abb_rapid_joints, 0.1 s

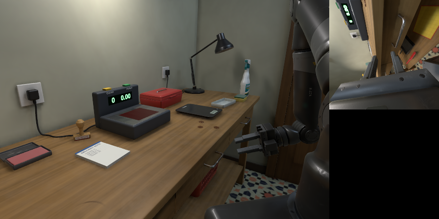R joints 26 53 -11 126 77 80 79, 447 -49 140, 32 89 -33, 6 -36 -93, 40. Camera -142 342 480, 94 -18 -29, -18 -98 0
MoveAbsJ [26.3,53.0,-11.5,125.9,76.6,80.0,79.3], vmax, fine, tool0;
g_MoveTo 39.6;

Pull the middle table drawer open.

MoveAbsJ [28.2,58.5,-11.4,122.2,78.1,81.6,86.3], vmax, fine, tool0;
